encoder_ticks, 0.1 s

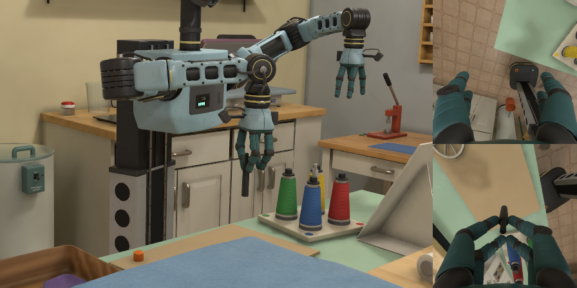R joints 108 72 -99 111 97 -96 -103, 433 -325 197, 0 -1 -100, -79 62 -1, 12, tips 19 -16 131, 19 12 131, -19 9 129, -19 -5 129. L joints 141 57 -122 98 117 -99 126, 449 298 316, 0 0 -100, 0 -100 0, 112, tips 19 66 131, 19 -66 131, -19 -66 131, -19 66 131. Torso joints 709. Base. Camera 1075 -1655 524, -48 86 -19, 87 49 3
3273,2868,921,3309,3154,957,872,12,19,-16,131,19,12,131,-19,9,129,-19,-5,129,3649,2696,659,3166,3378,925,3480,112,19,66,131,19,-66,131,-19,-66,131,-19,66,131,709,0,0,2048

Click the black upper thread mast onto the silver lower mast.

3280,2686,941,3248,3205,966,992,0,19,-13,130,19,5,129,-19,8,129,-19,-4,129,3649,2697,659,3167,3379,926,3479,112,19,66,131,19,-66,131,-19,-66,131,-19,66,131,709,0,0,2048
